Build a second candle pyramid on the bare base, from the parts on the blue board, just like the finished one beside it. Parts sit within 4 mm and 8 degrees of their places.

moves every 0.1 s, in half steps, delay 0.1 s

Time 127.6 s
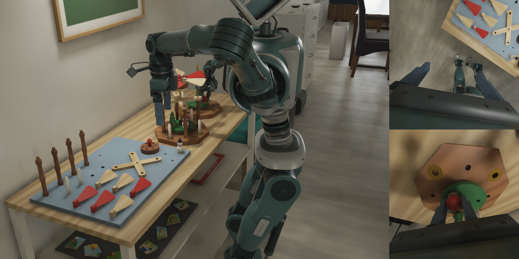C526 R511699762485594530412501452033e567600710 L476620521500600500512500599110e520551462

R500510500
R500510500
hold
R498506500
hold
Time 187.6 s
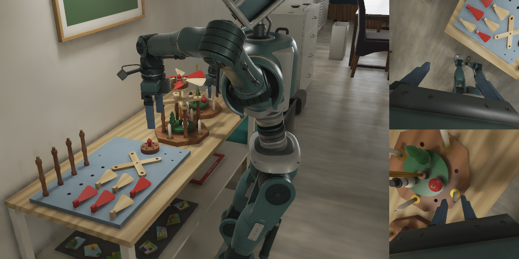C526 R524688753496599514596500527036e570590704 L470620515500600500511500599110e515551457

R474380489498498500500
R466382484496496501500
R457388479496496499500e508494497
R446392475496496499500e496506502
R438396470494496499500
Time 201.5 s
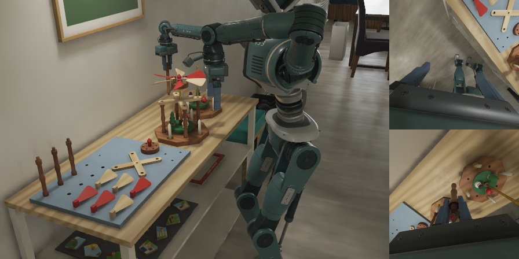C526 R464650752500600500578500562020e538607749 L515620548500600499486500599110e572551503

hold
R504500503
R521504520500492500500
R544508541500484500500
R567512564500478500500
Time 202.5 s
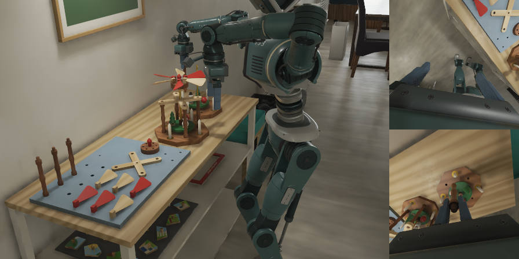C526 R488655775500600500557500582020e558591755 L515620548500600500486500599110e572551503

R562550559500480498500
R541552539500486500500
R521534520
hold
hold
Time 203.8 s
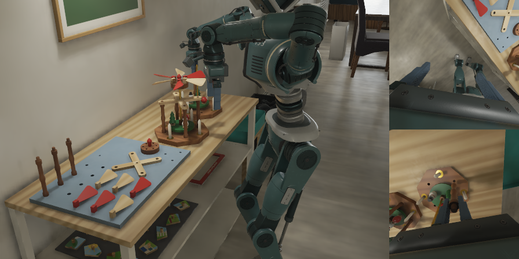C526 R500666787500600500545500589020e563586755 L515620548500600500486500599110e572551503

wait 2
R502508502
R502518504500498500500
R502530502
R502534500
R500522500
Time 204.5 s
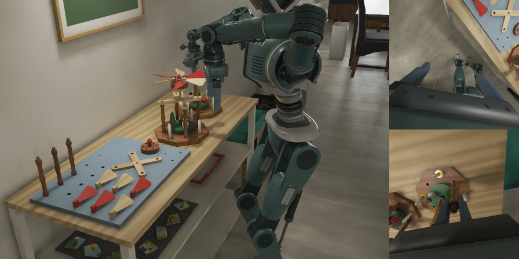C526 R500669787500600500545500590020e562587755 L515620548500600500486500599110e572551503

hold
R500500500
hold
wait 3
R498500502
R497504504
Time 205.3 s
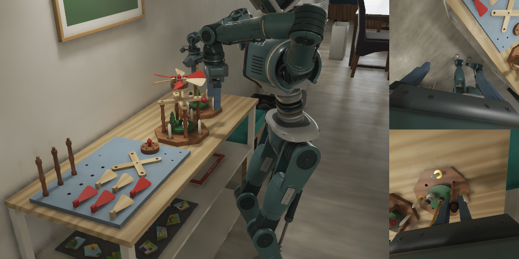C526 R500672787500600500545500590020e561588755 L515620548500600500486500599110e572551503

R495506507
R493508507
R495508505
R498510502
R500512500
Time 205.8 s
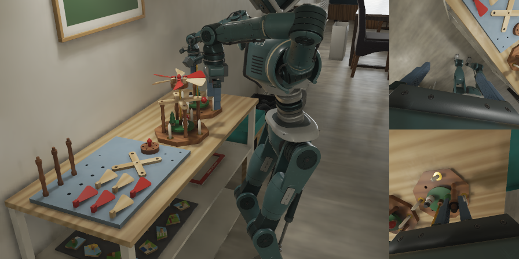C526 R499674788500600500545500590020e560590755 L515620548500600500486500599110e572551503

R500512500
R500512500
R500512500
R500512500
R500510500
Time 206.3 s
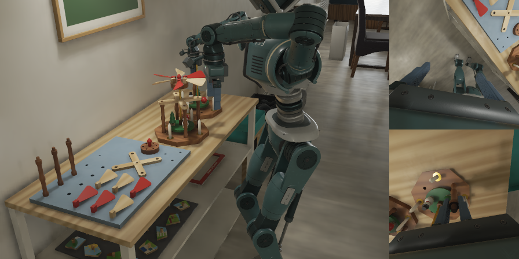C526 R499677788500600500545500590020e559592755 L515620548500600500486500599110e572551503

R500510500
R500508500
hold
hold
R500502502
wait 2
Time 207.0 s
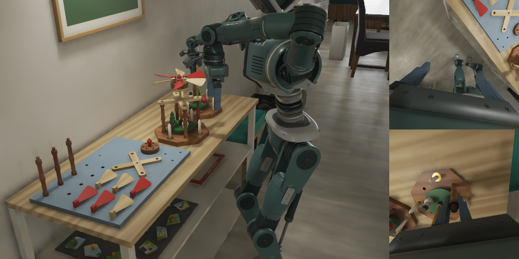C526 R499678788500600500545500590020e558593755 L515620548500600500486500599110e572551503

R500502500
R500500500500500500500
hold
hold
hold
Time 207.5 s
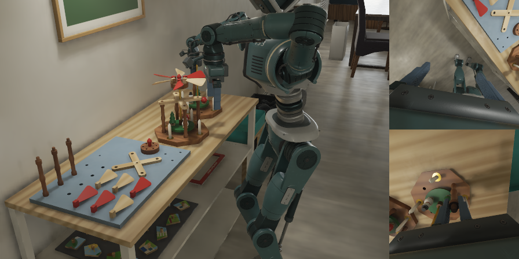C526 R499678788500600499545501590020e558592755 L515620548500600500486500599110e572551503

R500500500500500500513
hold
hold
hold
R500498500
R500478500
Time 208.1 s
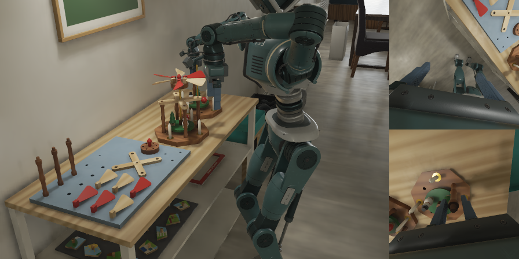C526 R499678788500600499545501589033e558592755 L515620548500600500486500599110e572551503

R500450498502500500506
R489420489502500502500
R475404475
R451418452503502506500
R429446431505502509500
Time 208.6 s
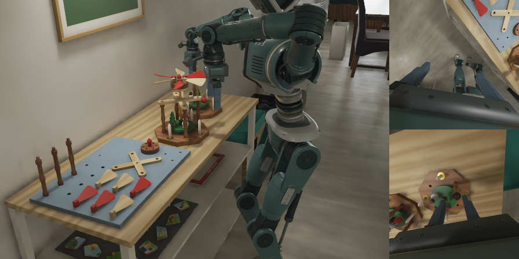C526 R496663786499600500545500590039e562587755 L515620548500600500486500599110e572551503

R415468418505502509500
R410478415503502510500
R410480415504502512500
R410480415505502511500
R422482425505502509500
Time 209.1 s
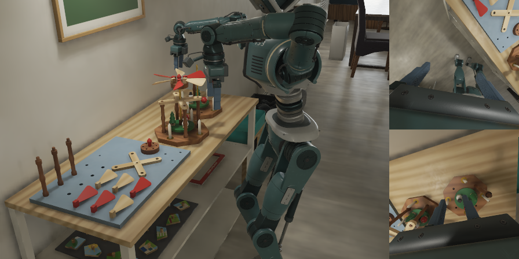C526 R475653765490599505546500589039e555594755 L515620548500600500486500599110e572551503

R438486441503500508500
R463492466502500504500
hold
hold
hold
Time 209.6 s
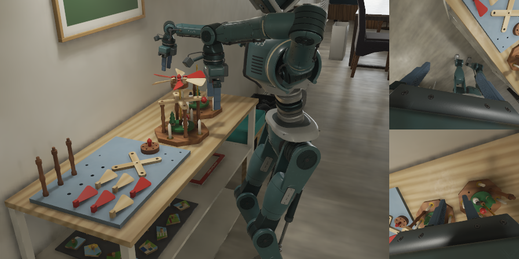C526 R462650752485599508547500588039e545605752 L515620548500600500486500599110e572551503

hold
R500500500
hold
R502502500
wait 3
B501501500
B503504501
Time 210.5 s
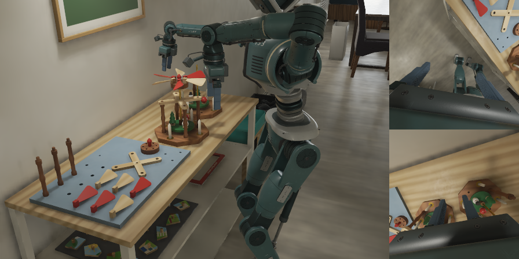C526 R463650752485599508547500588039e545605752 L515620548500600500486500599110e572551503

B506508503
B510514504
B514519505
B517524507
B520528508
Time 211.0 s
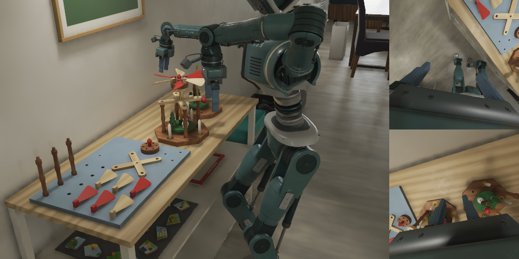C526 R458650745485599508546500589039e541605745 L512620542500600499485500599110e570551497

B522531509
B524534510
B525536511
B526538511
R500498500 B527538511
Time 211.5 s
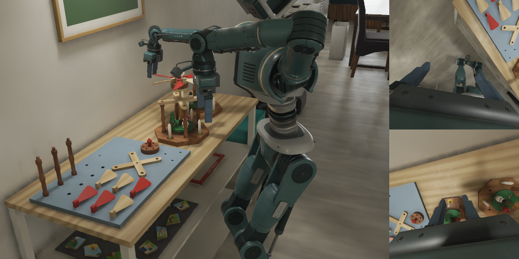C526 R444650723485599507543500590039e527605725 L506620521500600499482500598110e565551478

B527538511
B526537510
B525535510
B524533509
B521530509
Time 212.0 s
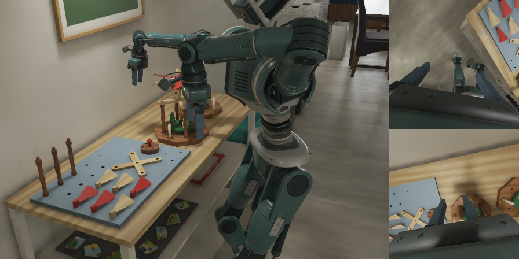C526 R430650695485599507539500592039e512605701 L499620496500600500478500598110e560551455

B518526508
B516522507
B513517505
B509512503
B505507502
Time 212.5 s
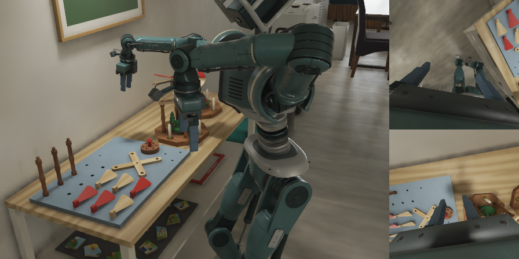C526 R420650676485599507537500593039e502605685 L494620479500600500475500597110e557551440

B502503501
B504504501
B509509503
B515516505
B521522507
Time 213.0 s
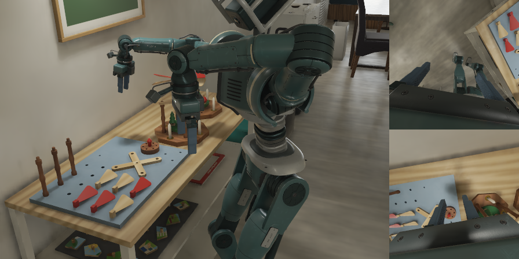C526 R417650672484599506536500593039e499605681 L493620476500600499475501597110e556551436

B526526509
B529530510
B532533511
B534536512
B536537512
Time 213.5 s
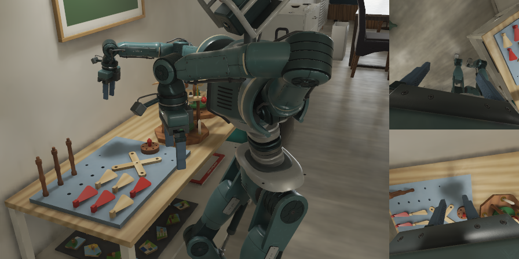C526 R404650650484599506533500594039e486605662 L486620456500600499472501596110e550551419

B536538512
B535537512
B534536512
B532533511
B529530510
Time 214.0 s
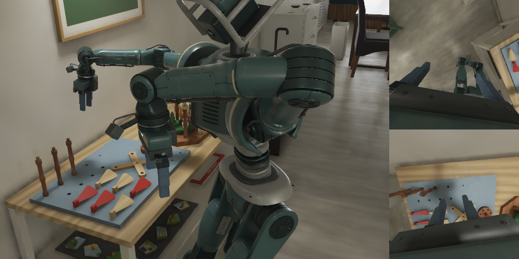C526 R387650619484599505529500596039e468605634 L478620429500600500467500595110e543551395

B525526509
R500500502 B521521507
B516516505
B511511504
hold
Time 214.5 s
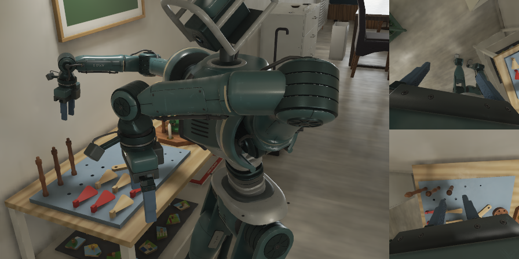C526 R376650598484599505526500597039e456605616 L472620411500600500465500594110e539551379

hold
hold
hold
hold
R495532493
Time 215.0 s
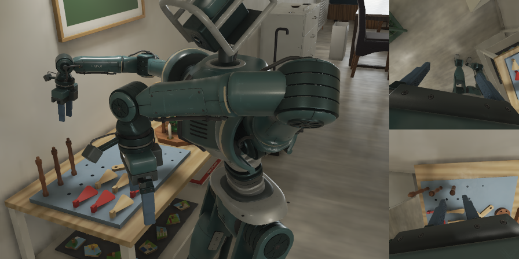C526 R375650597484599504526500597039e455605614 L472620410500600499464500593110e539551378

R493566489
R495584491
R497576494
R500546498
R500516500
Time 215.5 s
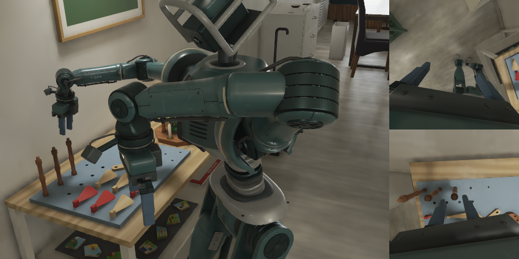C526 R374665595484599504526500597039e455609613 L472620409500600500464500593110e539551378

hold
R500500500
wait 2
R500528500
R500554500
R502564500
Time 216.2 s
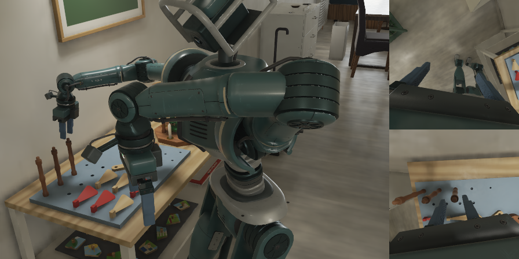C526 R374669595484599505526500597039e455610613 L472620409500600500464500593110e539551378

R500552500
R502532500
hold
R500500500
hold
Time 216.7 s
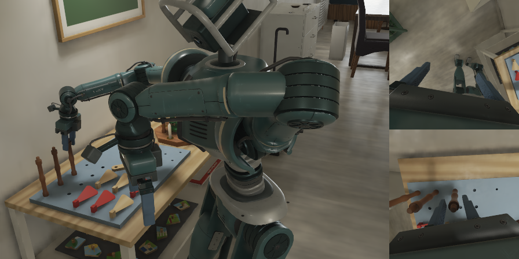C526 R374680594484599505526500597039e454614612 L472620409500600500464500593110e539551378

R500500500500500500461
hold
hold
hold
hold
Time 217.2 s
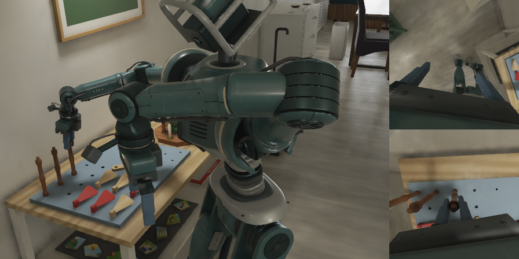C526 R374680594484599505526500597020e454614612 L472620409500600500464500593110e539551378

hold
R500490500
R500474500
R498450500
R498432500
R500416500
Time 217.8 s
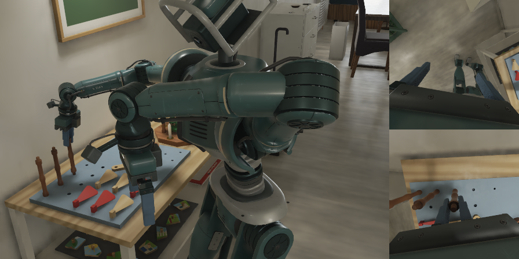C526 R374674594484599505526500597020e454612612 L472620409500600500464500593110e539551378

R500406498
R500412500
R500430500
R500456500
hold
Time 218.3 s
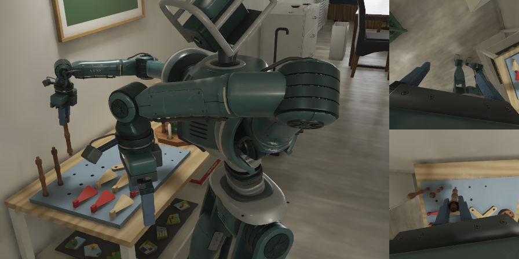C526 R374653595484599505526500597020e454607613 L472620409500600500464500593110e539551378

R500496500
hold
hold
B498498499
B494494497
B488488495
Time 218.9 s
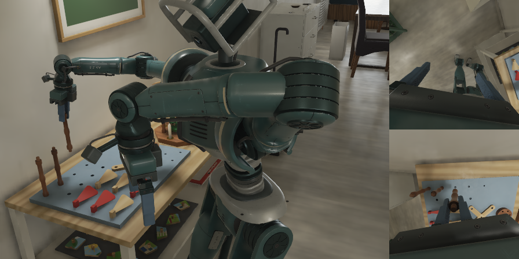C526 R374650595484599505526500597020e454606614 L472620410500600500464500593110e539551378

B481481492
B475475490
B471470487
B468467486
B465466485
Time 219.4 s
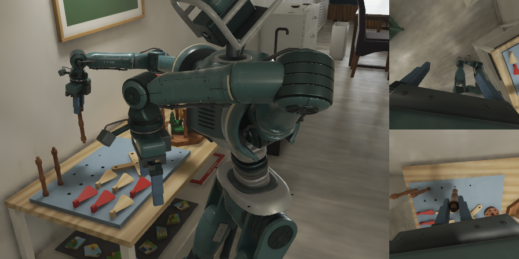C526 R385650616484599505529500596020e464606629 L476620427500600500468500595110e541551391

B464465485
B465466485
B468467486
B471470487
R498500498 B475474489
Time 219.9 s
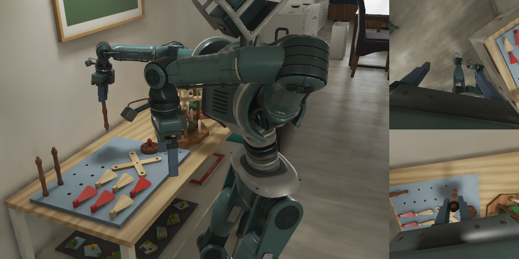C526 R403650647484599506534500594020e482606656 L483620453500600499473500596110e546551414

B480480491
B486486494
B492493497
B496497498
B496495498
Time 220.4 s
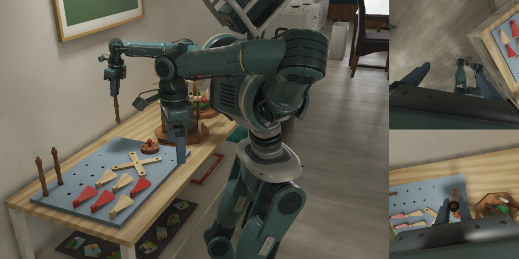C526 R411650660484599506537500593020e492607669 L487620465500600499475501597110e550551426

B493489496
B488482493
B484477490
B480472489
B477468488
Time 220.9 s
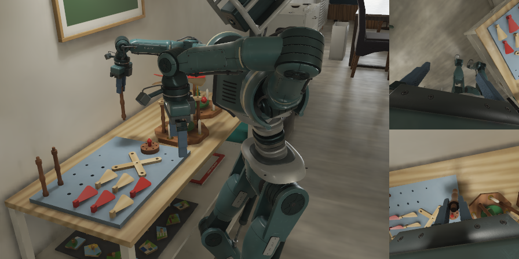C526 R417650672485599507539500592020e498607678 L489620475500600500478500597110e550551433

B476466487
B475465486
B474464486
B474464486
B476466486
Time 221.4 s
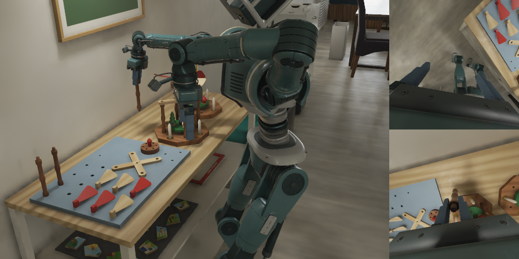C526 R432650700485599507543500590020e513607701 L494620499500600500482500598110e553551454

B478469487
B480472489
B483477491
B487482493
B492488495
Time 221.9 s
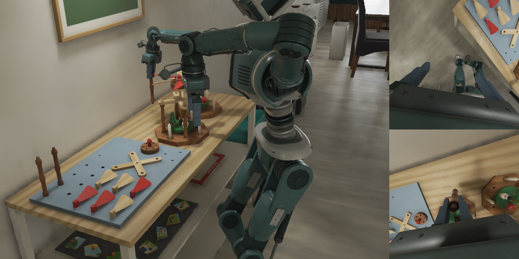C526 R446650722485599508547500588020e527607720 L499620519500600499487501599110e556551472

B496493497
hold
hold
R502496502
R517474510500502500500
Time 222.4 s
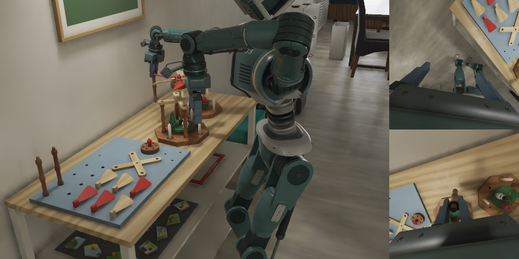C526 R448650725485599508548500588020e530607725 L500620522500600500487500599110e557551476

R535450520500506500500
R552424530500508500500
R565406534500510500500
R569398537500510500500
R572400539500510498500
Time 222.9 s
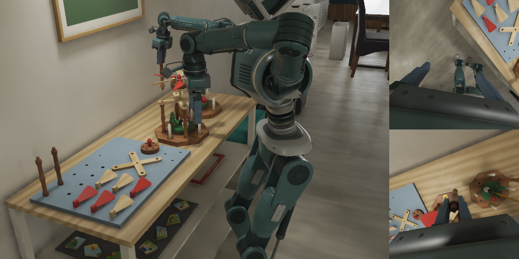C526 R460633732486598509553500585020e539597728 L500620522500600500487500599110e557551476

R572402541498510498500
R576406545500512500500
R583414546500512500500
R591424549500512500500
R598440554500514498500e578440478
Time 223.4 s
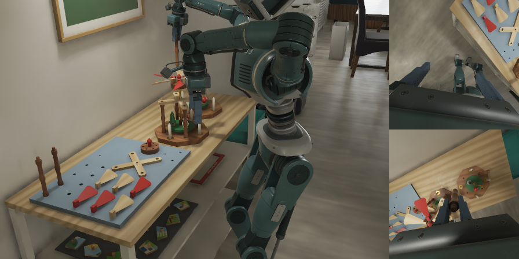C526 R480608744487599510561500579020e555582728 L500620522500600500487500599110e557551476

R604458559500516498500e583436469
R607486561500516500500
R606514559500516500500
R598548556500514500500
R587572549502512498500
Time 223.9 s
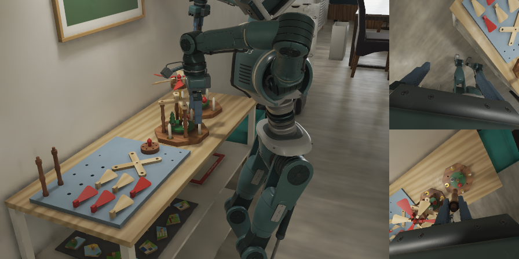C526 R508604759488599512572501569020e576571722 L500620522500600500487500599110e557551476

R572594539502512498500
R556608529500512498500
R541618523500508500500e530536496
R528622517
R520624512
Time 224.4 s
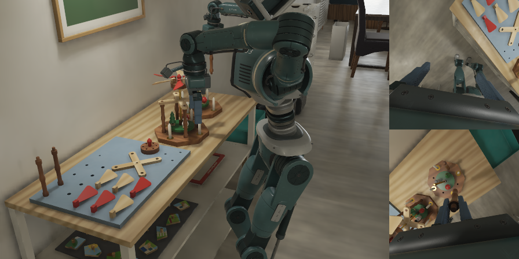C526 R523632768490599513578500563020e589577718 L500620522500600500487500599110e557551476

R515626506
R508626503e491530511
R504622501e488538514
R502604502
R502578500
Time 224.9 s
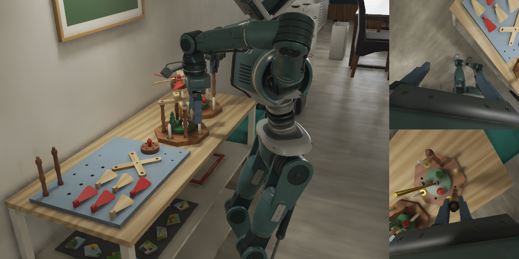C526 R526665770490599513578500563020e589586720 L500620522500600500487500599110e557551476

R500542500
hold
R500500500
hold
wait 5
R498502502
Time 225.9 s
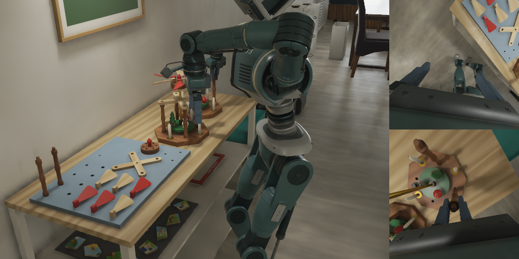C526 R526672770490599513578500563020e586588722 L500620522500600500487500599110e557551476

R495504507
R493506507
R493508507
R497508504
R498510500
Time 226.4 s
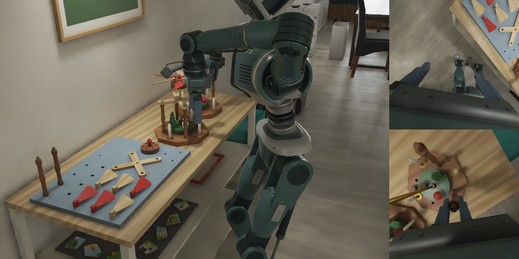C526 R524674771490599513578500563020e585589723 L500620522500600500487500599110e557551476

R500512500
R500512500
R502512500
R502512500
R500512500
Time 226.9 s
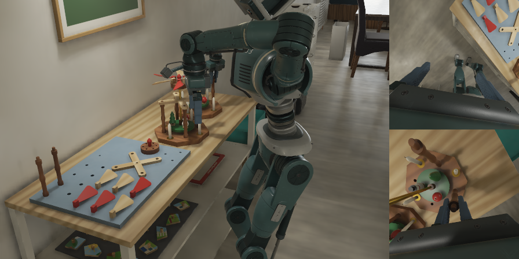C526 R524677771490599513578500563020e584590723 L500620522500600500487500599110e557551476

R500510500
R500508500
hold
R500502500
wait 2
R500502500500500500513
